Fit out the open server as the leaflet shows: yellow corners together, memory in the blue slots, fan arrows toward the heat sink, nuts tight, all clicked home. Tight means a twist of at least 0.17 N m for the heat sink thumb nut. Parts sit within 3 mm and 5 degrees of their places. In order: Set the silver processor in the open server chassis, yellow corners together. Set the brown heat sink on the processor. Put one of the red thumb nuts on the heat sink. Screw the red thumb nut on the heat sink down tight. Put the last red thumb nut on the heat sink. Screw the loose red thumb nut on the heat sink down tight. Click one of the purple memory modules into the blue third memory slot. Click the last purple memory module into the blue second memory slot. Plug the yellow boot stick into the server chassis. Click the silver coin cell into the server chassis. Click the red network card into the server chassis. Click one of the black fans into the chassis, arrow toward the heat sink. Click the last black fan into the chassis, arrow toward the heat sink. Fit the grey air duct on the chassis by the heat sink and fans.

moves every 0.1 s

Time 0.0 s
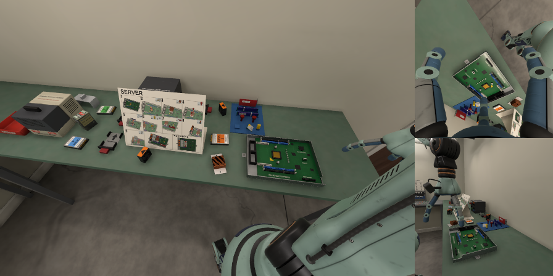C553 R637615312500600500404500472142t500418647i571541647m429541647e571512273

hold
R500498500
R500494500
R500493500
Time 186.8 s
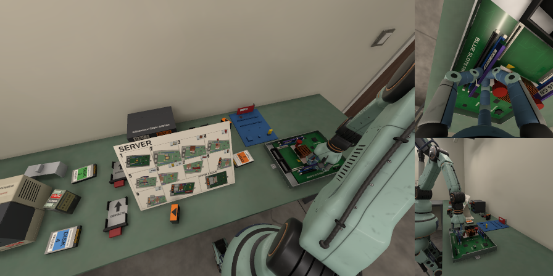C553 R625665337500600501473499596000t500491645i505506644m496506645e587532301

R500500500
hold
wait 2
R500501500t500523485i474483477m527482475
R500502500t500504498i495496497m505496497
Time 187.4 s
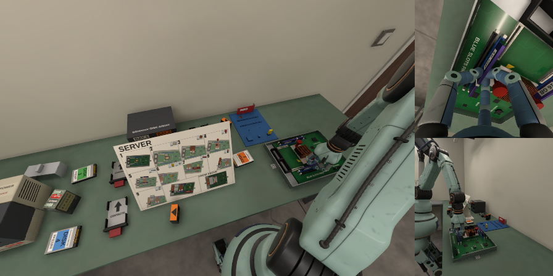C553 R625665337500600501473499596001t500491645i505506644m496506645e587532301

R500503501t500498500i502501500m498501500
Rt500497500i504502500m496501500
R500503500t500497500i504501500m496501500
Ri503501500
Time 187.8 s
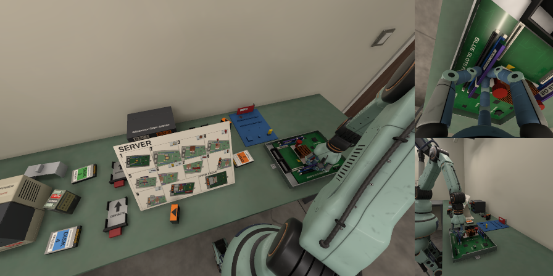C553 R624666337500600501473499596008t500487645i509508644m492508646e587533301

Rm498501500
hold
Rt500501500i499500500m500500499
Rt500499500i502500501m496501500
R500497500t500498501m496500501
R500490500i503500501
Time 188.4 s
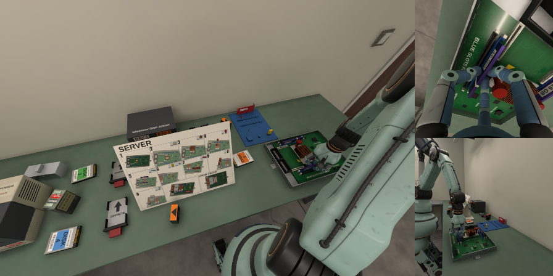C553 R624665337500600501473499596012t500486646i511508645m489509645e587532301

R500485500t500498501m497500501
R500483500i502500501
R500486500i502500501
R500493499
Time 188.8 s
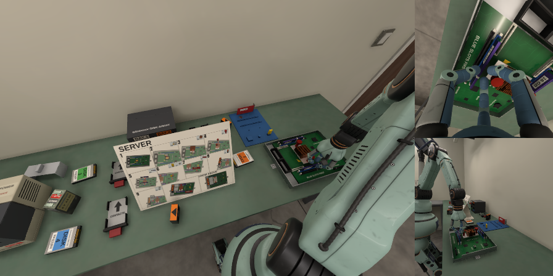C553 R624659337500600501473499596016t500484646i513508646m486509646e585529298

hold
hold
R506501501t500503500i497498500m502498500
R511501501t500505500i496498500m504497500
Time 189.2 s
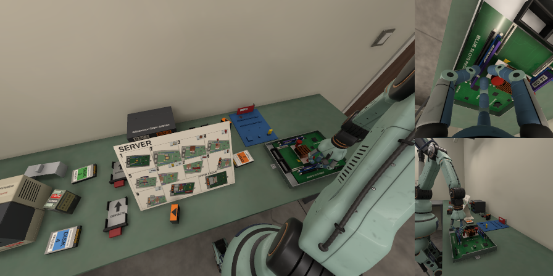C553 R625658337500600501473499596016t500484647i514508646m486509646e585529298

R513501501t500505500i496498500
R512501501t500505500i496498500m504497500
R512501501t500505500i496498500m504498500
R511501501t500505500i496497500m504498500
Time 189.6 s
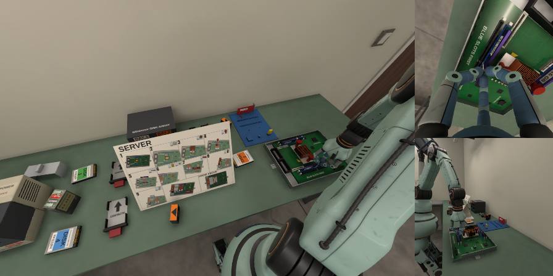C553 R631659337499600501473499596004t500491647i509506647m490505647e588531299

R508502500t500505500i496497500m505498500
R503504500i496497500m505497500
R500505500t500503498i496498498m504497498
R499505500t500506497i494496496m506496496
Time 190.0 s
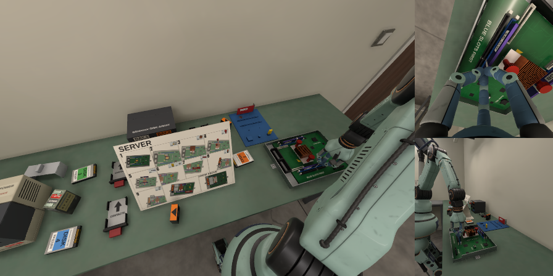C553 R633659338500600501473499596000t500493648i507504648m493504647e590532299

R499507500i493497496
R499508500i494497497m506497497
R499510500
R499512500
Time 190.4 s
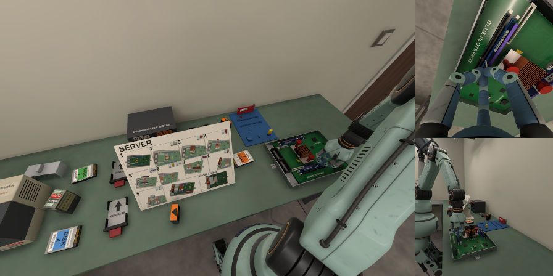C553 R633660338500600501473499596000t500493647i507503646m493503646e590532300

R499513499m505498498
R500515499t500505497
R499514499
R499515500i495498499
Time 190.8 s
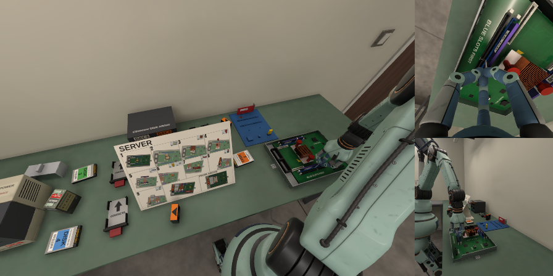C553 R633661338500600502473499596000t500493647i506503645m494503645e591533300

R500516499m505499499
R500515499i496499499
R500512499
R499508499t500505498m504500499
R499504499i496499499
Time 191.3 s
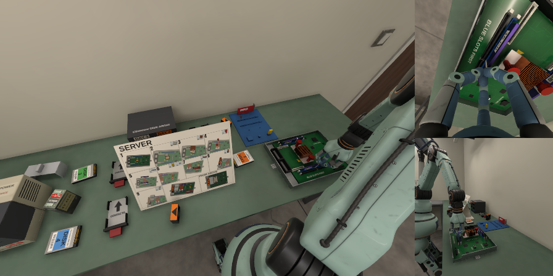C553 R633661338500600501473499596000t500493647i506503645m494503646e590533300

R499501500
R499500500
hold
hold
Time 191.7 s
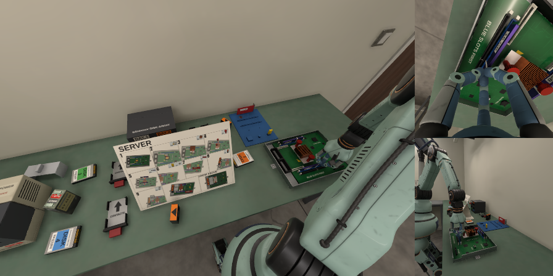C553 R633660338500600501473499596000t500493647i506504646m493504646e590532300

R500487500t500504498
R498474502
R488468513502500500500
R476469526503500501500
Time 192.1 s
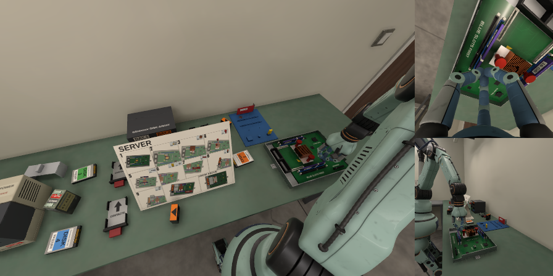C553 R629650342500600503473497596000t500493647i507504647m493504646e585528297

R466480537505500502500
R461493542506500502500
R459499544506500502500
R459500545507500502500
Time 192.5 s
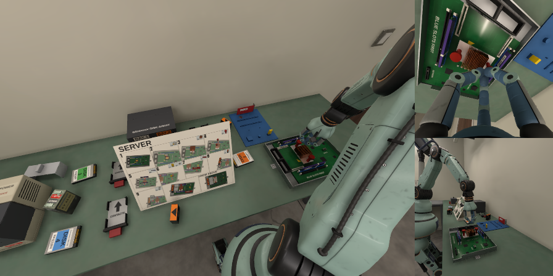C553 R614646357498600509473490596000t500493647i507504647m493504646e577526299

R458500545507500503500
R458500545507500503500
R458500545507499502500
R458500546507499502500
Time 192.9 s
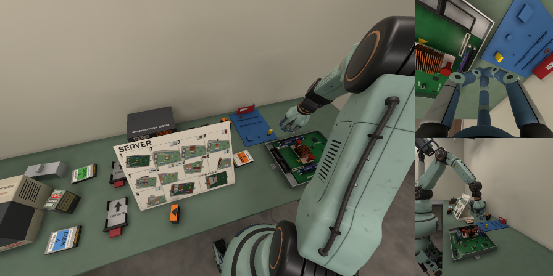C553 R594646379494598520473480594000t500493647i507504647m493505646e570528305

R458500546507500502500
R458500546507500503500
R459500545507500503500
R459500544507500502500
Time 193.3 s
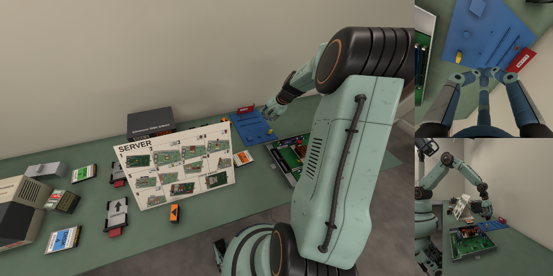C553 R575645399491595529474470592000t500493647i507504647m493505646e563533313

R458500545507500502500
R458500545507500502500
R459504545508499502500
R463512541507499502500
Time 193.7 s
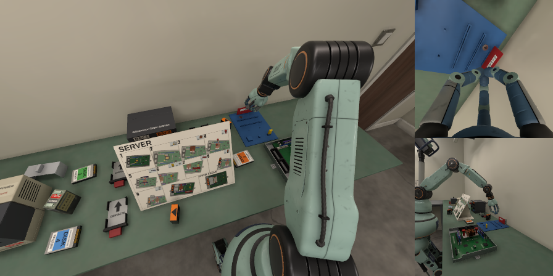C553 R557646418488592538474461588000t500493647i507504647m493505646e556541321

R474530529505500502500
R488545515
R496545505
R500533501m505497498
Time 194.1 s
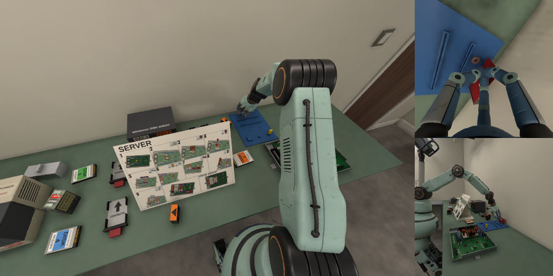C553 R552661424487591540475458587000t500493647i507504647m493505646e554553329

R501516499
R501505499
hold
R500501500
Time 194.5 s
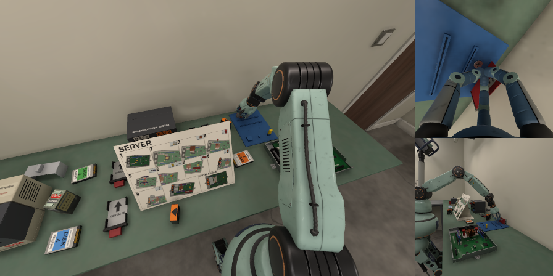C553 R552665424487591541475457587000t500493647i507504647m493504647e554555331

hold
hold
R500501500
R499503500
R498505500500500499500
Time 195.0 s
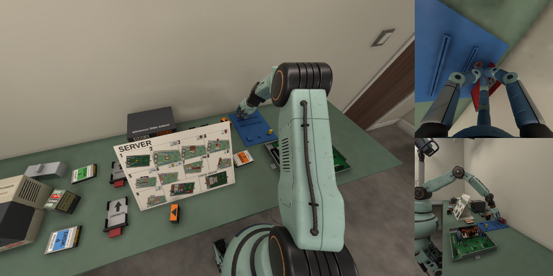C553 R552666424487591541475458587000t500493647i507504647m493504647e554555331

R498505500
R499505500
R500504500
R501503500
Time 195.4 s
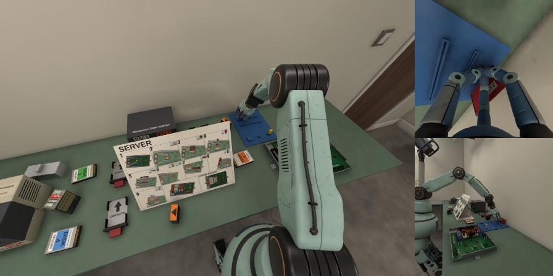C553 R551668424488591541475458587000t500493647i507504647m494504647e554556331

R501503500
R500503500
R500502500
R500502500t500503498
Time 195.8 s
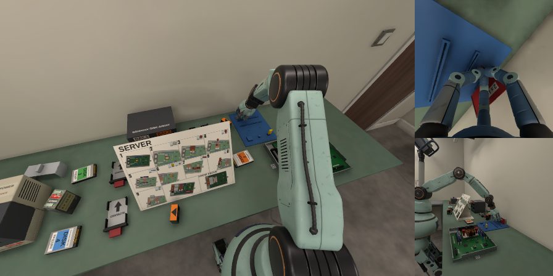C553 R551669424488591541474458587000t500493647i507504647m493504647e554557332

R500503500
R500500500m504498497
hold
hold
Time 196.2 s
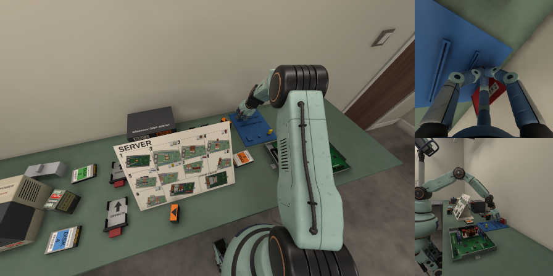C553 R551669424488591541474458587000t500493646i507504647m493505646e554557332

Rm504498498
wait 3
R498501500
R496501499
R493501499
R491501498
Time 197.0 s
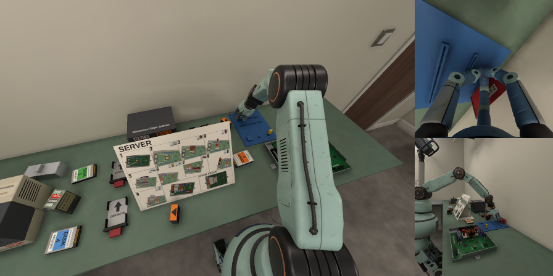C553 R550669424488591541475458587000t500493646i507505647m493505646e553557332

R490501498
R489501498
R489501498t500505497i492495496m508496496
R490500498t500503499i495497498m505497498
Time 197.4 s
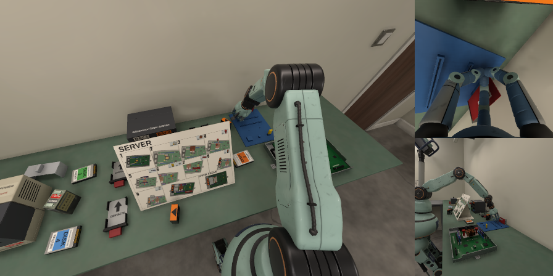C553 R545669423488591541474458587000t500493646i506504647m493505646e550556331

R491500497
R491501498m504498498
R492502499t500504498
R494502499
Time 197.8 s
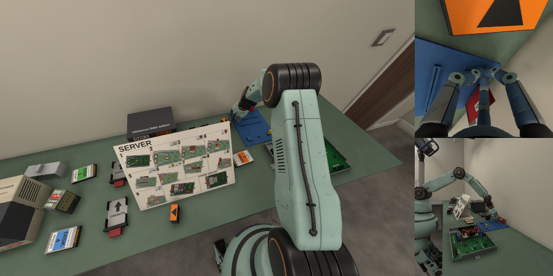C553 R542670422488591541474458587000t500493647i507504647m493504647e548556331

hold
Rt500503498
hold
hold
R505494500
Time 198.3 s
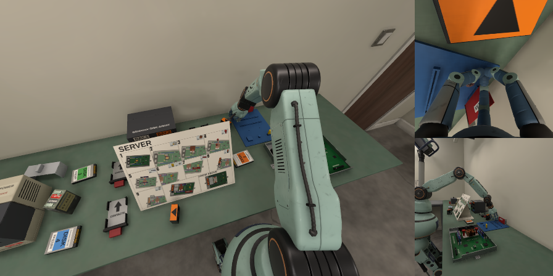C553 R541670422488591540474458587000t500493646i506504647m493505647e548556331

R512489501499500501500i496498497
R519491504
R523498506500499500500
R519503506
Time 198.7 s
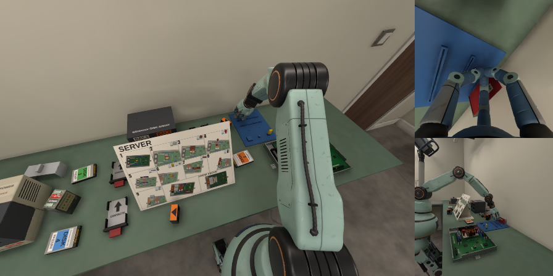C553 R549667424487591540474458587000t500493646i507504646m493504647e552555331

R512505504
R506506501
R502505500
R500503500
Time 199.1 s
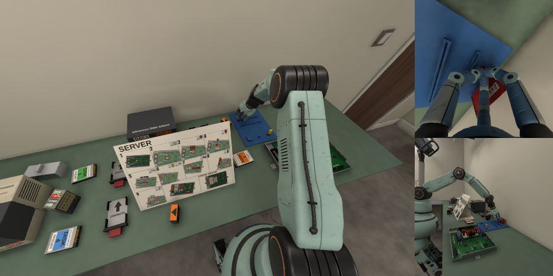C553 R551669424487591540474458587000t500493646i507505646m494505647e554557332

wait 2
R499502500i495497498
R497502500
R495502499
R493502499
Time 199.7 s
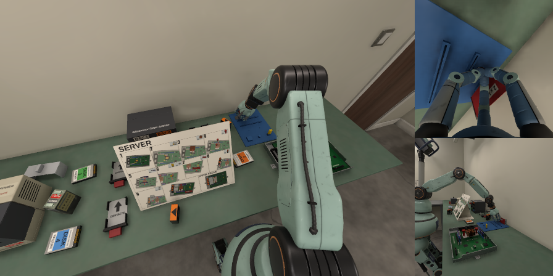C553 R550669424487591540474458587000t500494646i507505647m493505647e553557332

R491502498
R490502497
R489502497t500505497i491495495m509495495
R488502497t500507496i489493493m511493493
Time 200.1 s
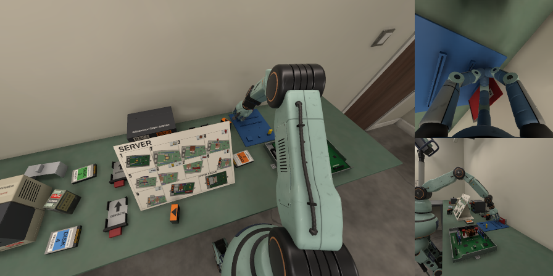C553 R547669423488591540474458587000t500494646i506505647m494505647e551556332

R488501497t500513492i482489486m518489486
R489499498t500509495i488493492m512493492
R491500497t500502499i497498498m503498498
R492501498
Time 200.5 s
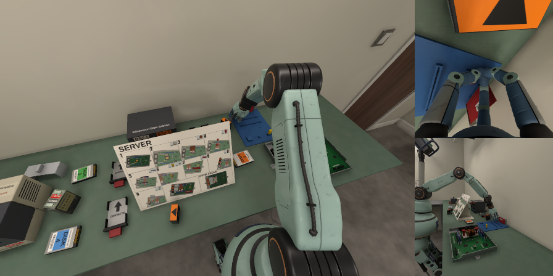C553 R542670421487591540474458587000t500493646i506504646m494504646e549556331

R495500499t500502499
hold
Ri496498498
hold
R502499500
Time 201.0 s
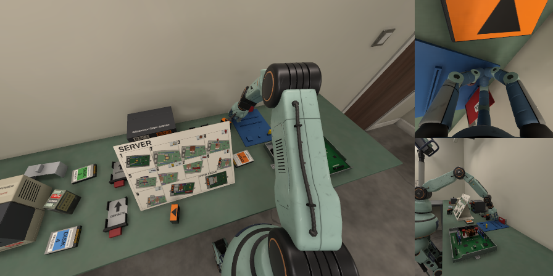C553 R541670421487591540474458587000t500493646i507504646m493504646e548555331

R507496502
R514493504500501500500
R521494506
R525498508
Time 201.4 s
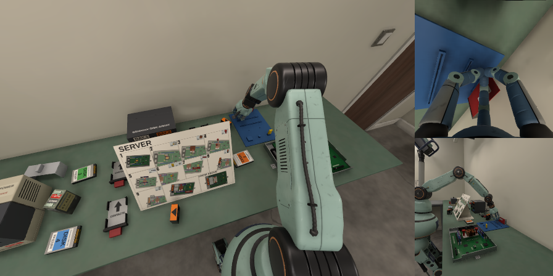C553 R547667423488591540475458587000t500493646i507504646m493504646e551555331

R526501508
R522502507
R513504504
R505508501
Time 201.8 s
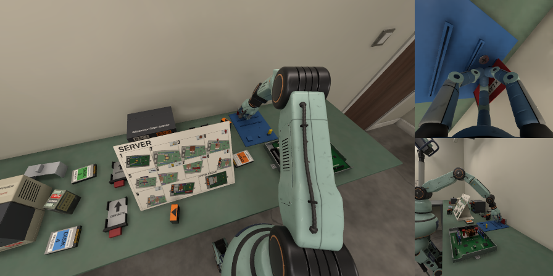C553 R555669426488591540475458587000t500493646i507504646m493504646e556558332

R501506500
hold
hold
R497500500
R495500499
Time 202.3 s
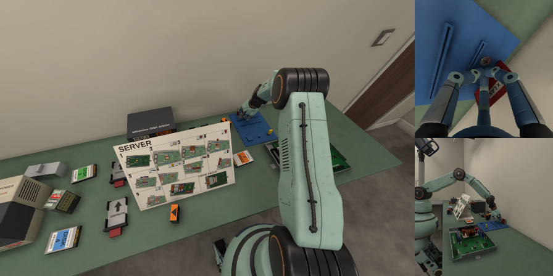C553 R555670426488591540475458587000t500493646i507504646m493504646e556559333

R494500498
R494500498i496497498
R494500499
R493500499
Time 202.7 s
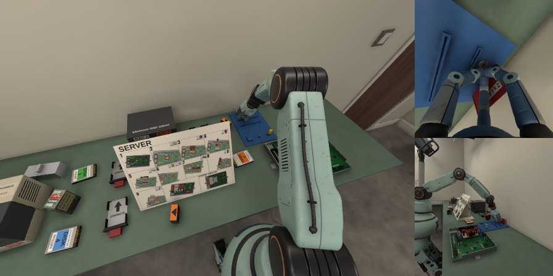C553 R553670425488591540475458587000t500493646i507504646m493504646e555558333

R493500498
R494500498501500500500
R494500498
R495500499
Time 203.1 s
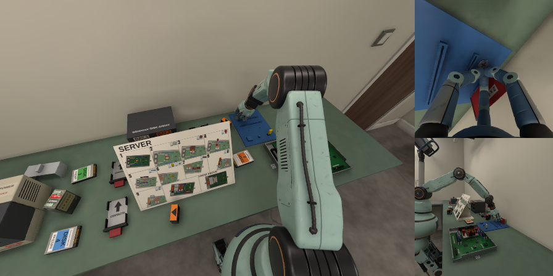C553 R550670424488590541475457587000t500493646i507504647m493504646e553557332

R497500499m504497498
hold
hold
hold
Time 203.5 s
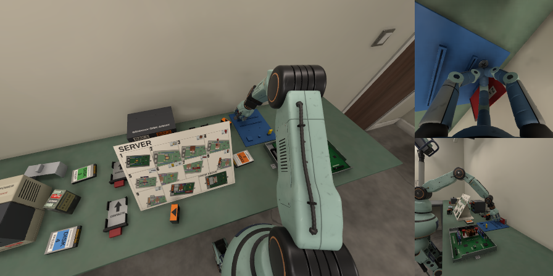C553 R549670424488590541475457587000t500493646i507504647m493504646e553557332

R497500500t500503499
R494500499
R492500498
R492500498
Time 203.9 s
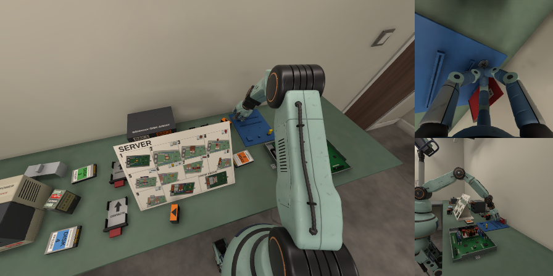C553 R547670424488590541475457587000t500493646i507504647m493504646e552557332

R493500498
R494500498
hold
hold
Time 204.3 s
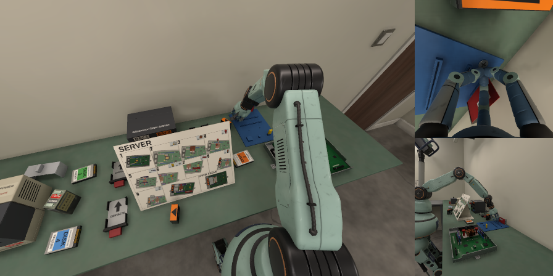C553 R545670423488590541475457587000t500493646i507504647m493504646e550556331

R500501500
hold
R500498500
R500488500t500498499i500499499m500499499
R500474500t500490500i507504500m493504500
R501460499t500485500i512507500m488507500
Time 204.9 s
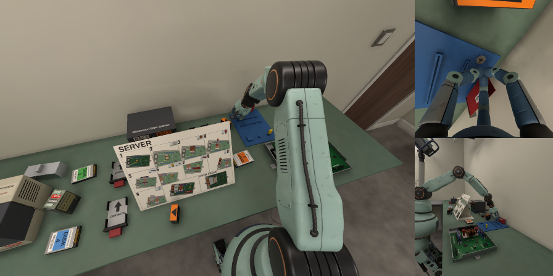C553 R545664423488590541475457587003t500490646i508504646m492504646e550553329

R503451498499498500500
R512457492496488499500
R522472485494477497500
R531487479492468496500
